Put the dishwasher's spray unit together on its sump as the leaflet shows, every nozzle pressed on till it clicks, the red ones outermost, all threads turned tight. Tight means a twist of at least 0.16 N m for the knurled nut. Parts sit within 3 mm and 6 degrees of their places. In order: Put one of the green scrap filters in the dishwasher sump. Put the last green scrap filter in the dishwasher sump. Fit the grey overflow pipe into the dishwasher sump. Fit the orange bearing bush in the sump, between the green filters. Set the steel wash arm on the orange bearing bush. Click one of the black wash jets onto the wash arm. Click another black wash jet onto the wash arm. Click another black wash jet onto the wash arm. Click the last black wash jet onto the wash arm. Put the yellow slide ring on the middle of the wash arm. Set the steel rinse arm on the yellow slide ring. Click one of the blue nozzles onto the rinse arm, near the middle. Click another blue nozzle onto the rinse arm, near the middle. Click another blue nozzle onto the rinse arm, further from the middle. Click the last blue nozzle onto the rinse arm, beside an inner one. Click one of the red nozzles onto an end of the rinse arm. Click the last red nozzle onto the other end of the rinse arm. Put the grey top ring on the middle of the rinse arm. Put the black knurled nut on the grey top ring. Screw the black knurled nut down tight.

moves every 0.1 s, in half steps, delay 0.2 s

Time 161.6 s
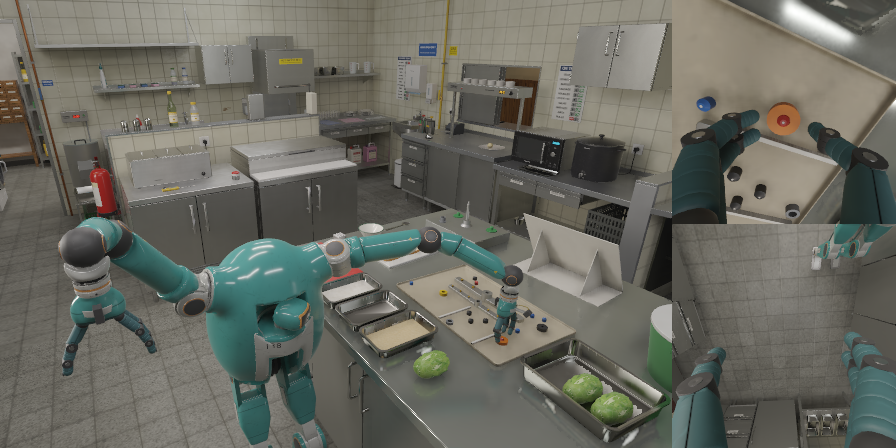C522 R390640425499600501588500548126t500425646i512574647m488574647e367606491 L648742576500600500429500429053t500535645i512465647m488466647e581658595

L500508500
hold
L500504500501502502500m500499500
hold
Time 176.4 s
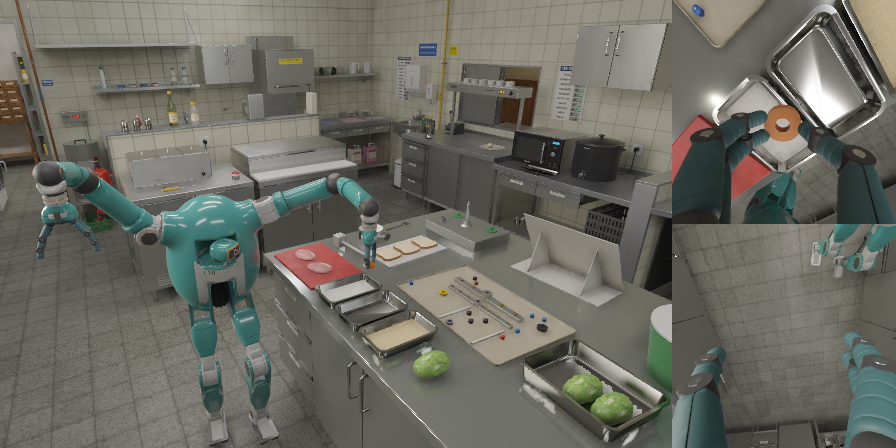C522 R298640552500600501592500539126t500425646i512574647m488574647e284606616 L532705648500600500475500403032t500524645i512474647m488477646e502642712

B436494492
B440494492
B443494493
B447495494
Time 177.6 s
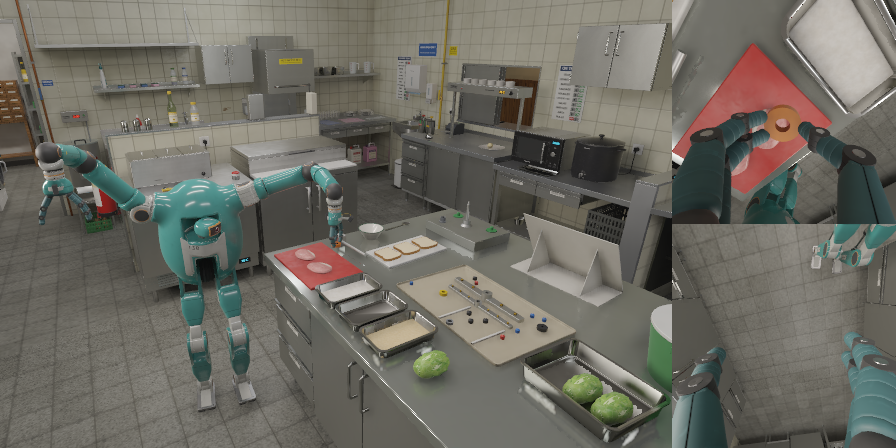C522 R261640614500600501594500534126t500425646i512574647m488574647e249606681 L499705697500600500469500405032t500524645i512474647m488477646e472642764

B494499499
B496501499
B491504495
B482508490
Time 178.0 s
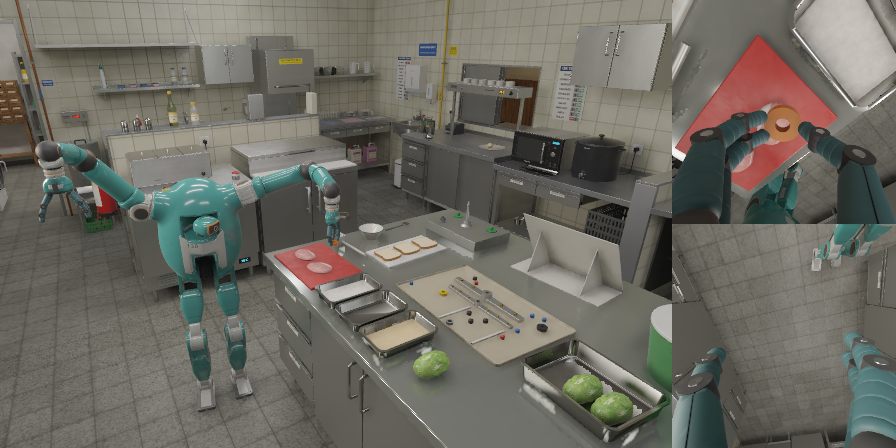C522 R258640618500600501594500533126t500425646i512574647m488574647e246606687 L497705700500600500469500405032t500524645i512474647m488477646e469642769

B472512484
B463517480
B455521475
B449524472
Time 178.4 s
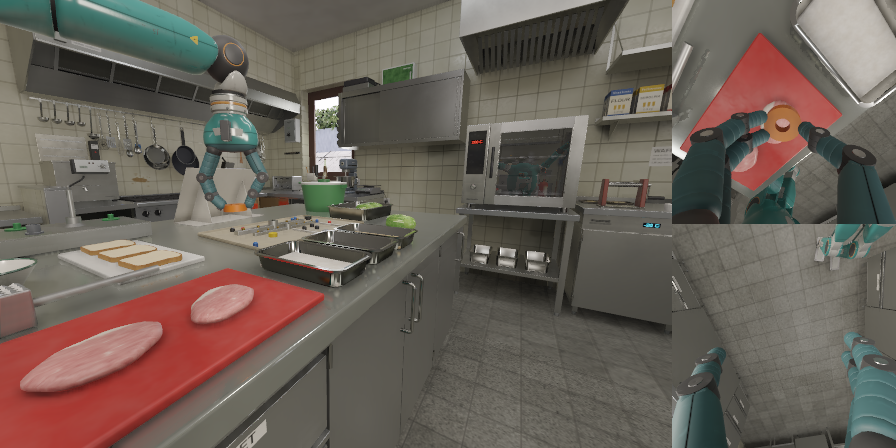C511 R628447194499600499429500571126t500425646i512574647m488574647e573413155 L451513375500600500599500512032t500524645i512474647m488477646e402450320

B444526469
B441527467
B439528465
B439529465
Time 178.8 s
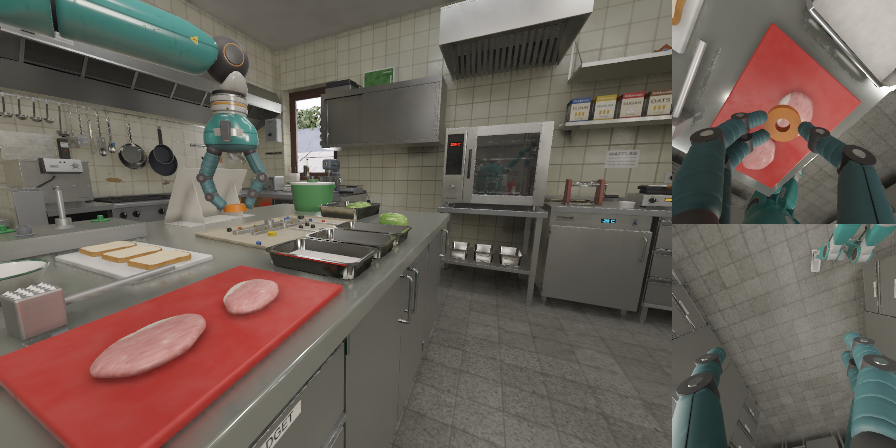C510 R626447193499600499430500571126t500425646i512574647m488574647e572414154 L450513374500600500599500512032t500524645i512474647m488477646e401450320

B440529466
B443527468
B447525470
B452523473
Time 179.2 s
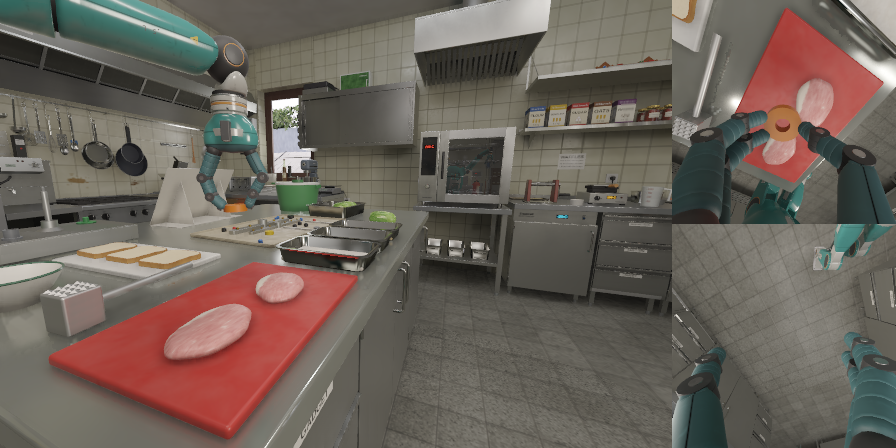C510 R628446192499600499430500571126t500425646i512574647m488574647e575413154 L452512373500600500599500512032t500524645i512474647m488477646e404449319

B458519476
B466515481
B475511486
B485507491
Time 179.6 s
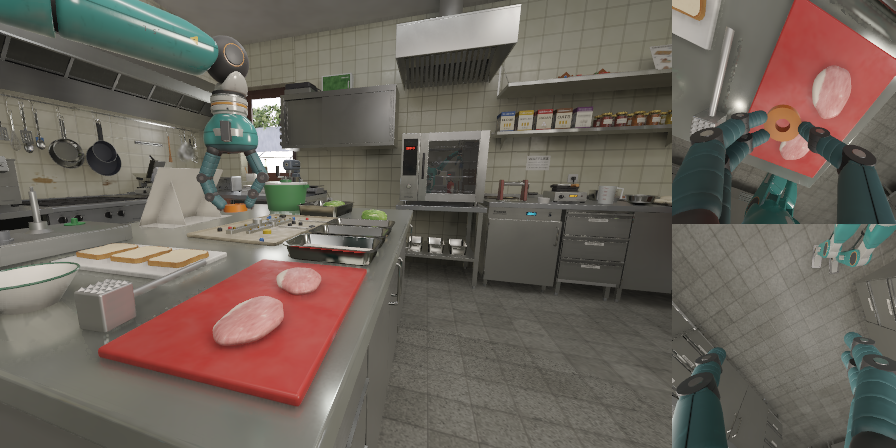C510 R626447192500600499430500571126t500425646i512574647m488574647e572413153 L450513373500600500599500512032t500524645i512474647m488477646e401450319

B494503496
B499502500
B500503501
B498505501
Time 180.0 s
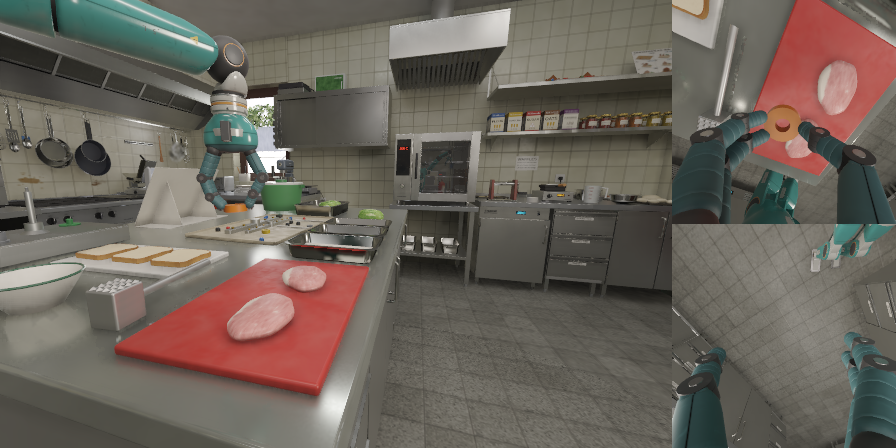C511 R628443194499600499430500571126t500425646i512574647m488574647e571410153 L452509375500600500599500512032t500524645i512474647m488477646e402446321

B497507501
B496510501
B496513502
B495515502
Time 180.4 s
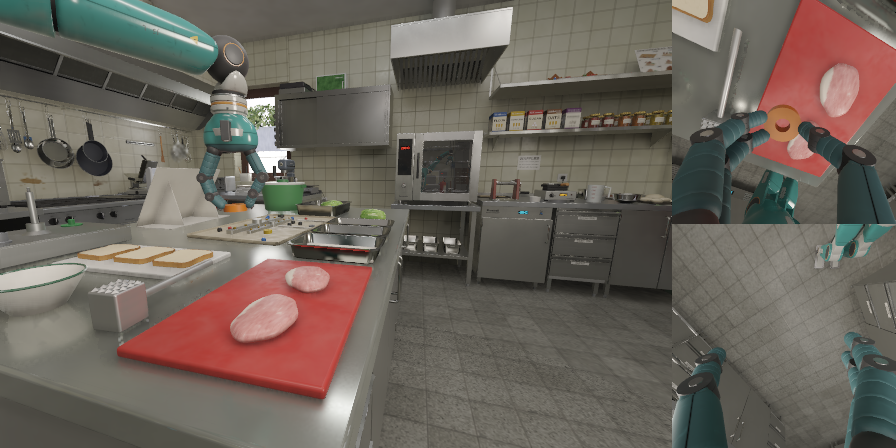C511 R627443194499600499430500571126t500425646i512574647m488574647e571410153 L451509375500600500599500512032t500524645i512474647m488477646e401446320

B495516502
B494518502
B494520503
B493522503
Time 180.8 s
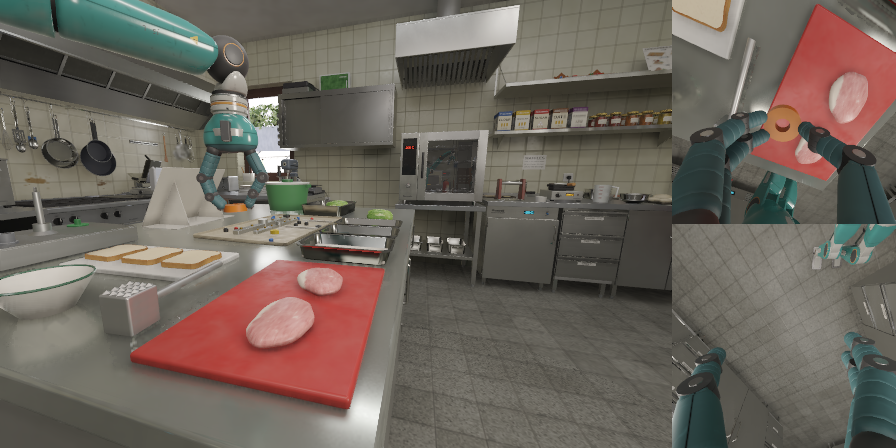C510 R629446195499600499429500571126t500425646i512574647m488574647e574413153 L452512375500600500599500513032t500524645i512474647m488477646e403449320

B493524503
B492526503
B491528504
B491529504
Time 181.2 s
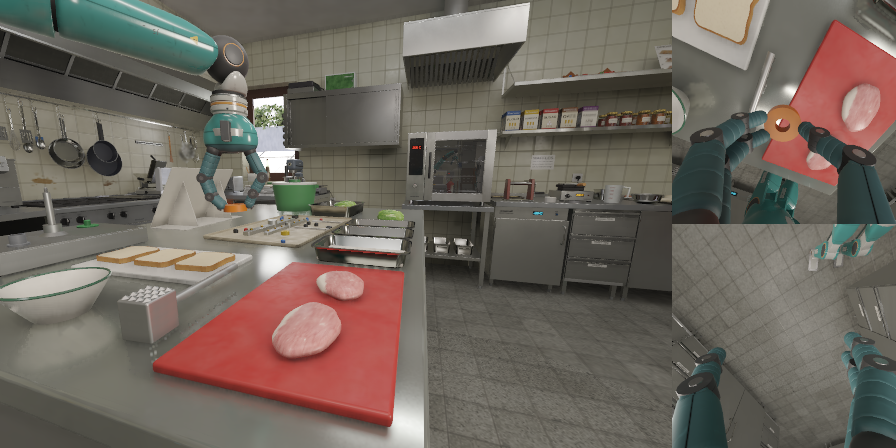C509 R629446195499600499430500571126t500425646i512574647m488574647e572412154 L453511376500600500599500512032t500524645i512474647m488477646e402448321

B490531504
B490532504
B490534505
B489535505
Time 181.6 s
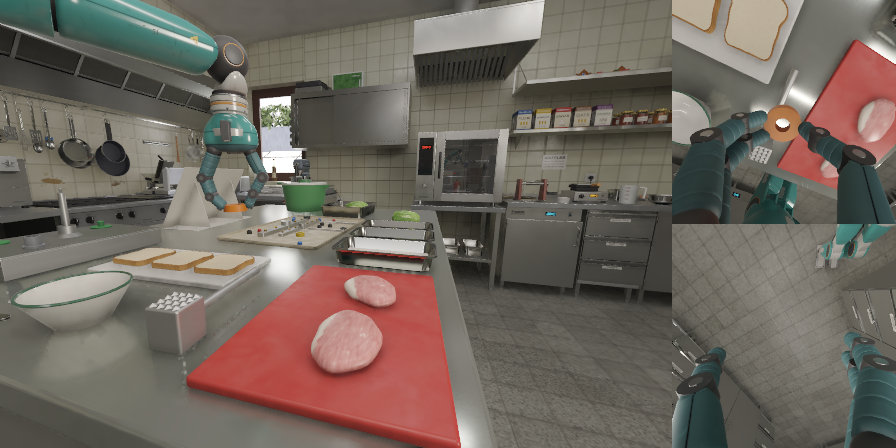C510 R627445192499600499430500572126t500425646i512574647m488574647e570411151 L453510374500600500599500511032t500524645i512474647m488477646e401447320

B489536505
B489536505
B488537505
B488539505
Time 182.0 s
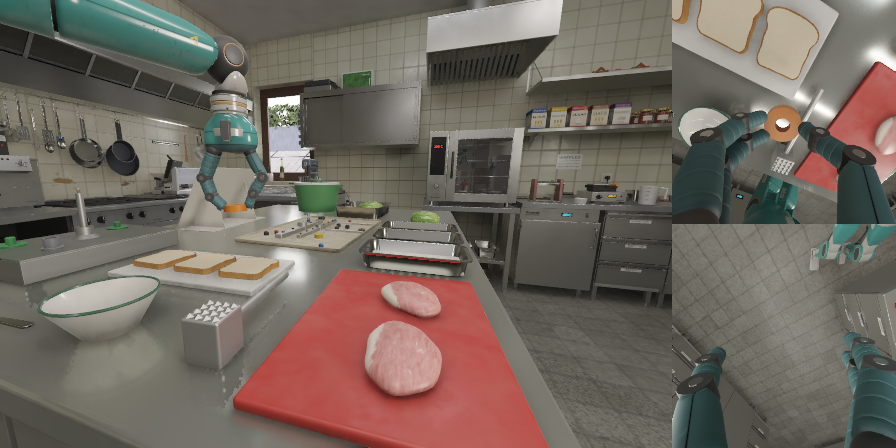C510 R628442195499600499429500571126t500425646i512574647m488574647e573408153 L451507375500600500599500513032t500524645i512474647m488477646e403444320

B488540505
B487540505
B487540505
B487540505
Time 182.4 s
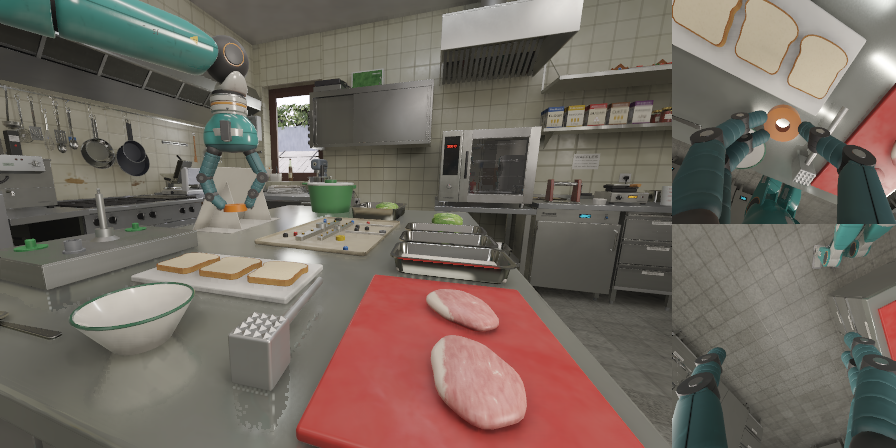C510 R626447195499600499430500571126t500425646i512574647m488574647e572414154 L451513377500600500599500512032t500524645i512474647m488477646e402450321

B488540505
B488541506
B487541506
B487540505
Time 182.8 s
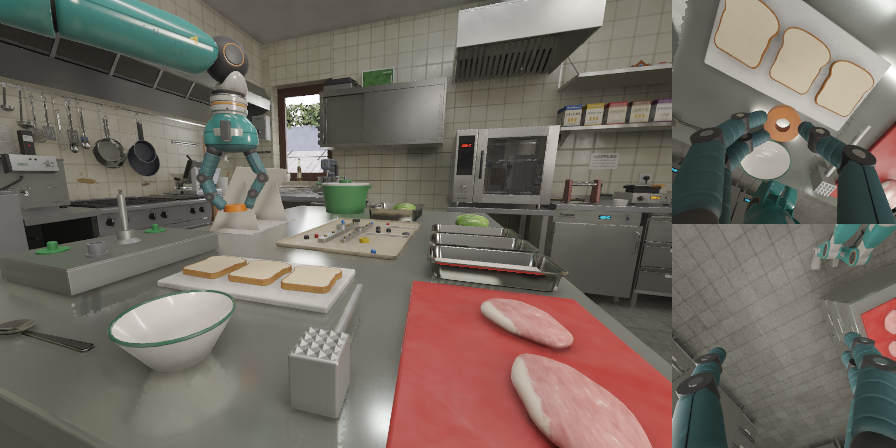C511 R628449195499600499430500571126t500425646i512574647m488574647e573415153 L452514376500600500599500512032t500524645i512474647m488477646e404451320

B487540505
B488540505
Lt500493498i500509497 B488539505
B488538505
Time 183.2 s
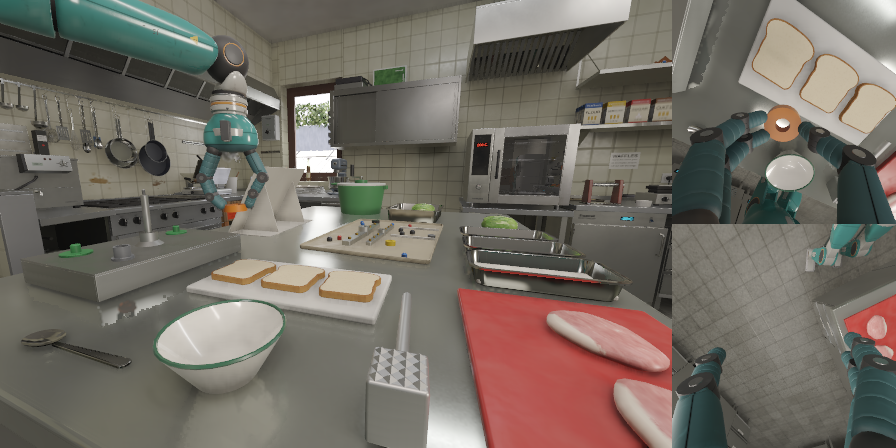C510 R626448197499600499430500572126t500425646i512574647m488574647e571414155 L452513379500600500599500511032t500524645i512474647m488477646e403450324

B488537505
B489537505
B489536505
B489535505
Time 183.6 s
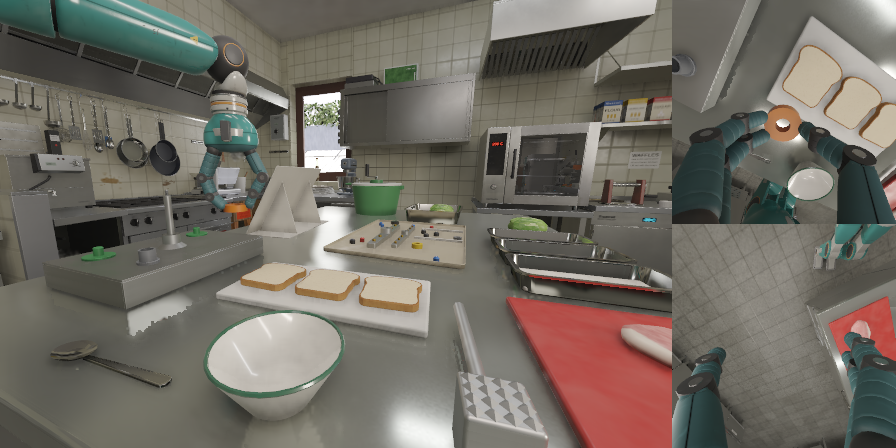C510 R627447197499600499429500571126t500425646i512574647m488574647e572414155 L451513377500600500599500512032t500525645i512474646m488477646e402450322

B490533505
B490531504
B490530504
B491529504
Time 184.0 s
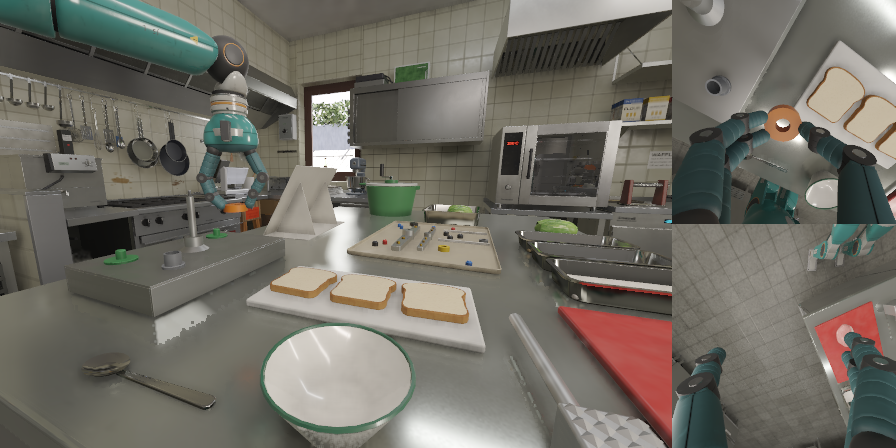C510 R625446195499600499430500571126t500425646i512574647m488574647e570412153 L449511376500600500599500512032t500525645i512474646m488477646e401448321

B492527504
B492525503
B493523503
B494521503
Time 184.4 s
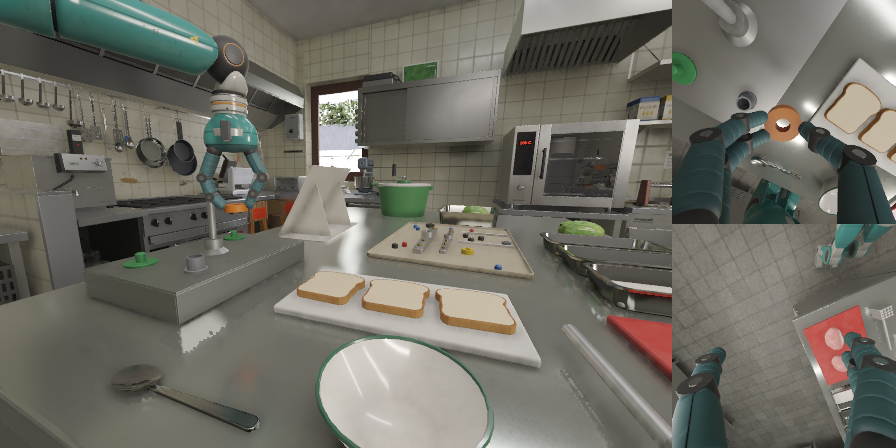C510 R628446195499600499430500571126t500425646i512574647m488574647e573413153 L452512376500600500599500512032t500525645i512474646m488477646e403449320

B494520502
B494518502
B495516502
B496513502
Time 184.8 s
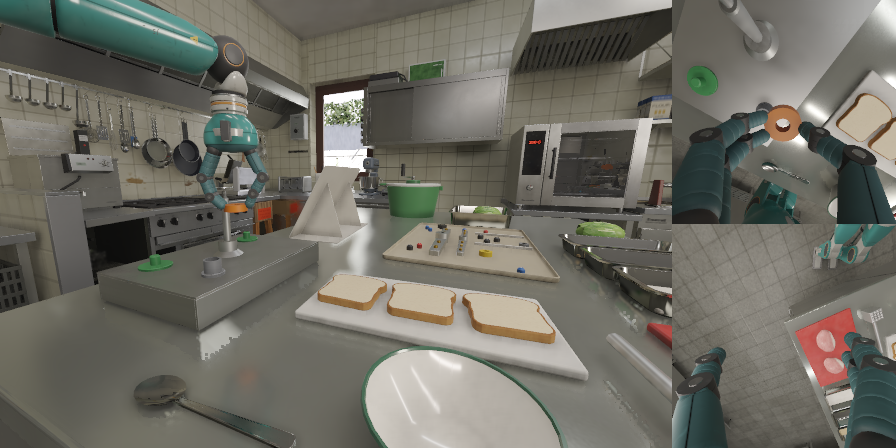C511 R630448191499600499429500571126t500425646i512574647m488574647e574414150 L454514371500600500599500513032t500525645i512474646m488477646e403451316

B497511502
B497509501
B498507501
B499504500
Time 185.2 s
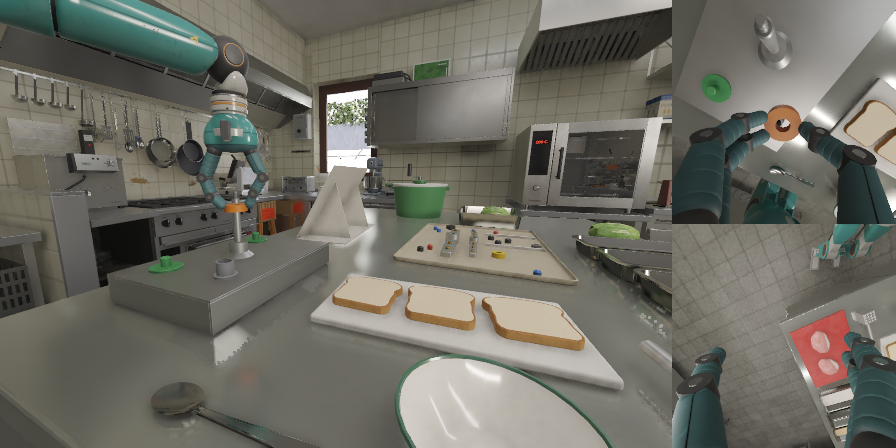C510 R628447197499600499430500571126t500425646i512574647m488574647e572413156 L452512378500600500599500512032t500525645i512474646m488477646e402449324

B499502500
hold
hold
hold
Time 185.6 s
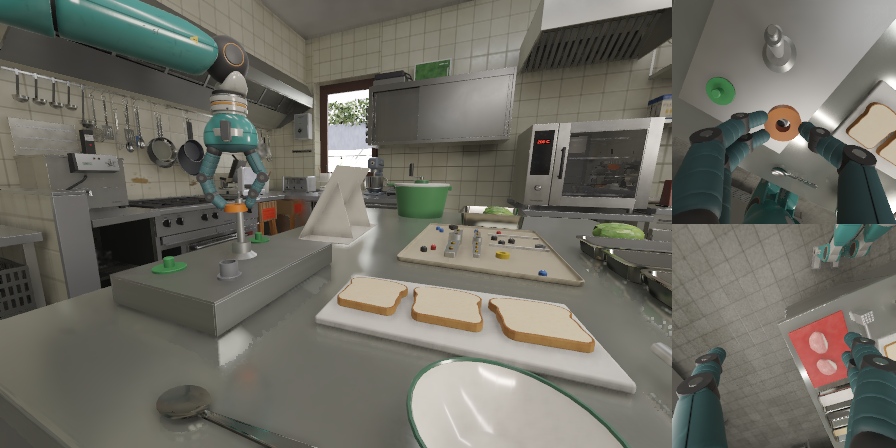C510 R629447197499600499429500570126t500425646i512574647m488574647e573414155 L451513375500600500599500514032t500525645i512474646m488477646e401450320

hold
L498476506
L496450514502500502500
L492432532
L488428552504500504500
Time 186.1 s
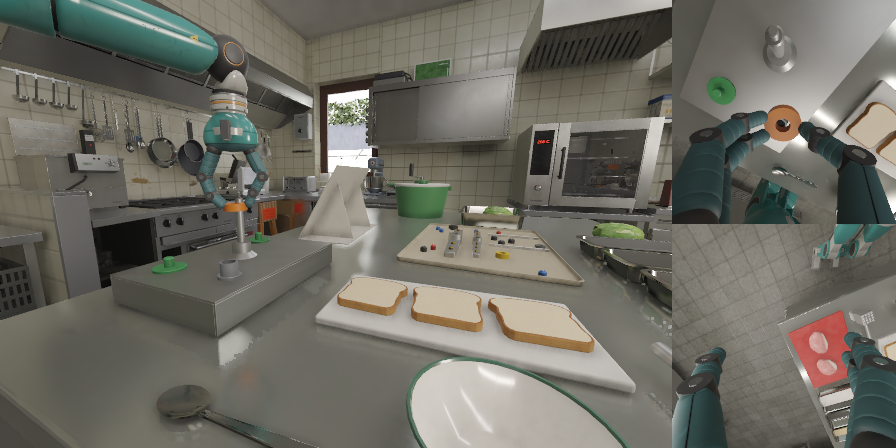C510 R629447197499600499429500570126t500425646i512574647m488574647e573414155 L451512375500600500599500513032t500525645i512474646m488477646e401450320

L483442570504500504500
L481464578502500504500t500491498i500509498
L485500560502500504500t500490498i500510498m500505499
L492526534t500489497i500511497m500506499
